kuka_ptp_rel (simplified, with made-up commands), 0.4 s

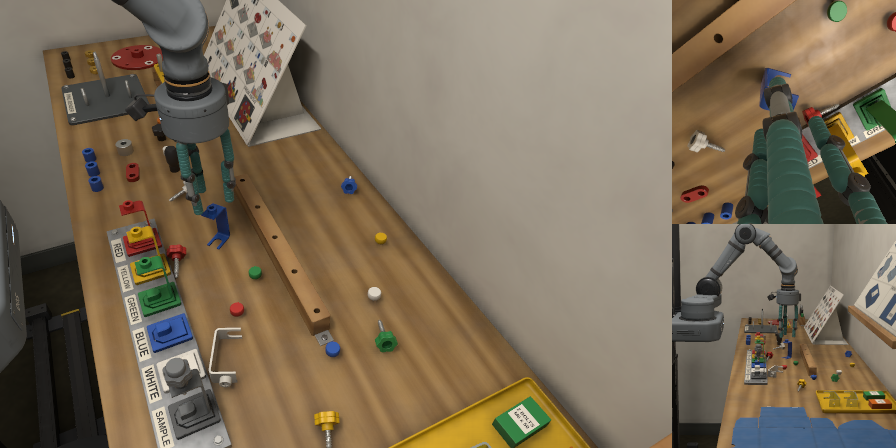R joints -78 80 26 109 -14 51 -25, 443 137 117, 1 0 -100, 15 -99 0, 50. Torso joints 786. Base. Camera 318 -529 672, 36 63 -69, 89 -46 4

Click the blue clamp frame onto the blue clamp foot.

PTP_REL {A1 -0.17, A2 0.11, A3 0.94, A4 0.17, A5 0.37, A6 -1.30, A7 0.46}
